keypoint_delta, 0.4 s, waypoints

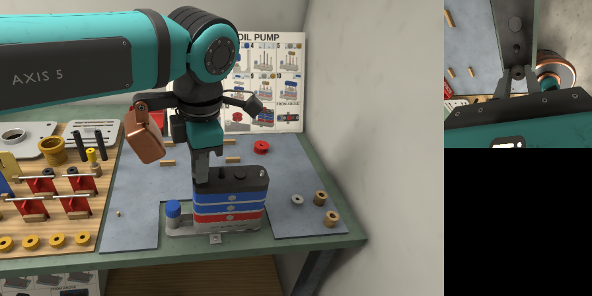R -22 356 379, 0 100 0, 30 0 -95, 27. Camera 512, 3 63 78, 100 -5 0

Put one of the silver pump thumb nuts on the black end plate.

R500500500518500493482500508
